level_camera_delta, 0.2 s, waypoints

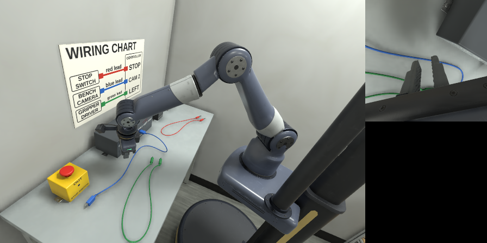R -141 500 497, -9 97 21, -42 -23 88, 21. Base. Camera 576, 10 53 84, 98 -18 0

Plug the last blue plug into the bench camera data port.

R493502466503483503500
